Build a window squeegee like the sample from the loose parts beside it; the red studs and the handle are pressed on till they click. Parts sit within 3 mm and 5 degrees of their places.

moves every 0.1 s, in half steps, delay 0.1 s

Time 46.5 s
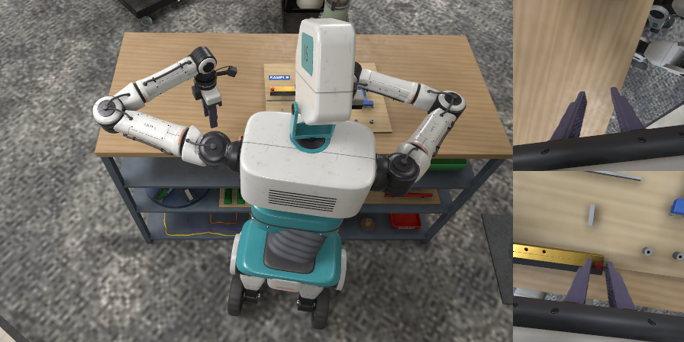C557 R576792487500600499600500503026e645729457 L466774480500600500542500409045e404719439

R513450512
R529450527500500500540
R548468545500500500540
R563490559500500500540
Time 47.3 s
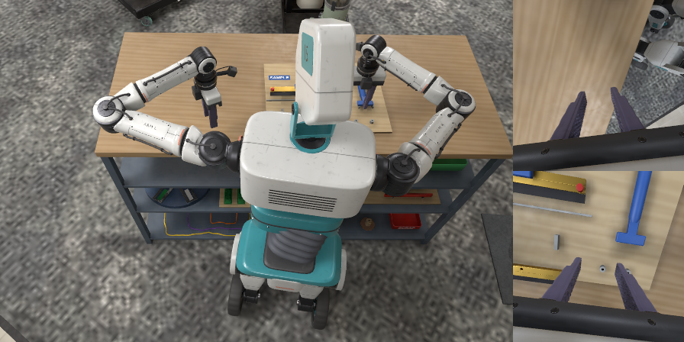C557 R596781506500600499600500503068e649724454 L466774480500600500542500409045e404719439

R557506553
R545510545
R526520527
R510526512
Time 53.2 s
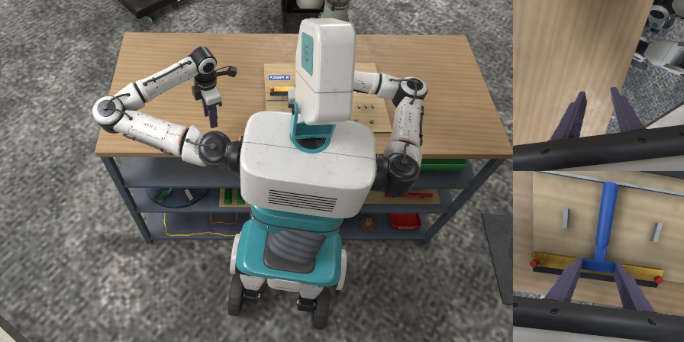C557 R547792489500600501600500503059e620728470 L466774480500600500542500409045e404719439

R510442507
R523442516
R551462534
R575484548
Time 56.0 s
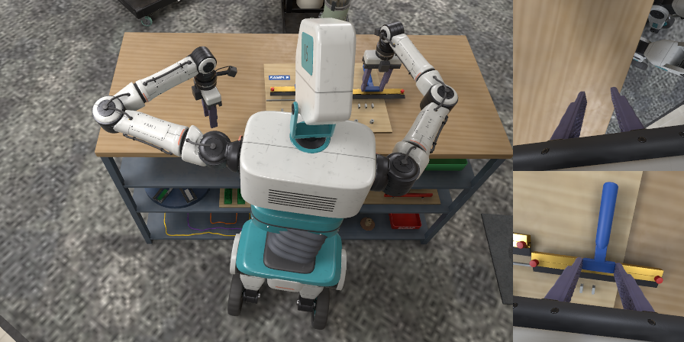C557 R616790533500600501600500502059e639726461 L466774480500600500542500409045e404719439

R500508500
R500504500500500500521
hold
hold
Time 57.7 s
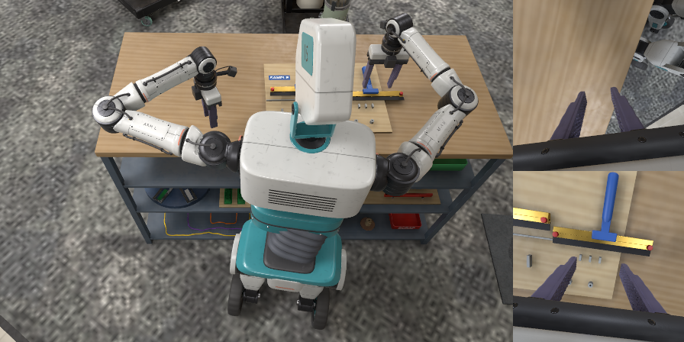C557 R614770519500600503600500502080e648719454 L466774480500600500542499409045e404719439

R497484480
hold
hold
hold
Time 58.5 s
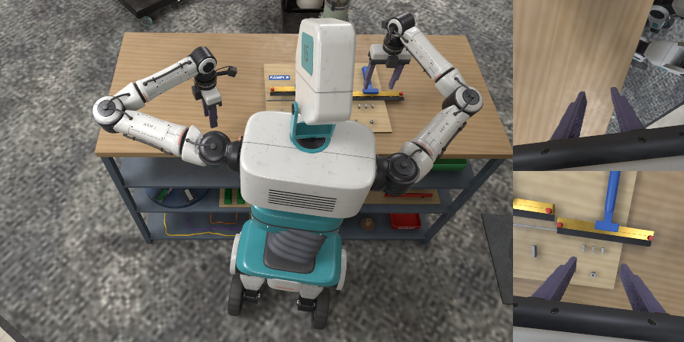C557 R613767515500600501600500502080e650718452 L466774480500600500542500409045e404719439

hold
hold
hold
hold
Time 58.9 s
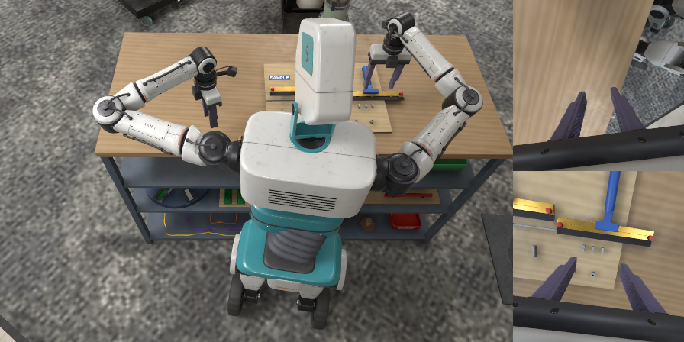C557 R613767515500600501600500502080e650718452 L466774480500600500542500409045e404719439

done
